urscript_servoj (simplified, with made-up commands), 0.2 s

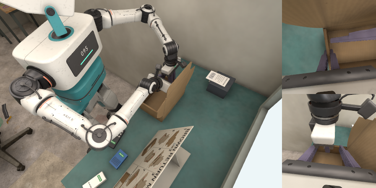R joints 69 12 -87 89 -119 36 10, 491 199 102, 26 76 -60, 95 -32 0, 83. L joints 77 48 -87 99 75 -79 34, 499 226 38, 12 -3 -99, -32 -95 -1, 10. Torso joints 336. Base. Camera 590 -420 826, -25 53 -81, 94 34 -7
right: servoj([1.2072, 0.2042, -1.5146, 1.5539, -2.0702, 0.6219, 0.1765])
right: rq_move(90)
left: servoj([1.3353, 0.8293, -1.5261, 1.7333, 1.3096, -1.3724, 0.5986])
left: rq_move(235)
set_torso([0.336])
set_base([0.000, 0.000, 0.0000])

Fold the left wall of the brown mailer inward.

right: servoj([1.3168, 0.2739, -1.5054, 1.6713, -1.9492, 0.8255, 0.1978])
left: servoj([1.3327, 0.8281, -1.5285, 1.7328, 1.3048, -1.3703, 0.6008])
left: rq_move(201)
